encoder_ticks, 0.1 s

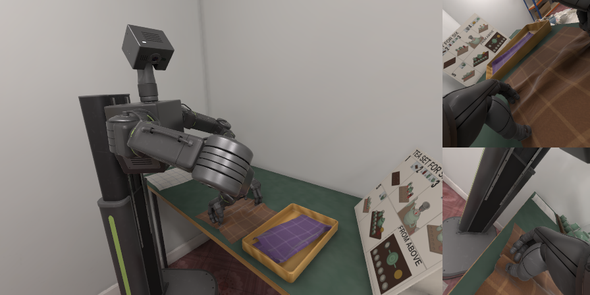R joints 86 35 -127 120 107 -38 -72, 270 -63 13, 0 0 -100, -71 70 0, 14, tips 13 24 104, 20 53 105, 5 47 104, -8 34 52, -18 33 48. L joints 61 50 -98 122 29 -46 48, 407 84 13, 1 -1 -100, -71 70 -2, 51, tips 13 -8 104, 20 -71 105, 5 -71 105, -8 -33 55, -18 -33 50. Torso joints 686. Base. Camera 369 -721 483, -9 96 -27, 99 8 -6
3025,2446,609,3411,3262,1620,1233,14,13,24,104,20,53,105,5,47,104,-8,34,52,-18,33,48,2746,2621,928,3438,2378,1528,2589,51,13,-8,104,20,-71,105,5,-71,105,-8,-33,55,-18,-33,50,686,0,0,2048

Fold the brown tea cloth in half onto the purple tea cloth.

3028,2446,608,3413,3261,1618,1235,19,13,20,104,20,56,105,5,52,105,-8,34,53,-18,33,48,2745,2622,929,3439,2376,1529,2591,41,13,-16,104,20,-68,105,5,-68,105,-8,-33,55,-18,-33,50,686,0,0,2048
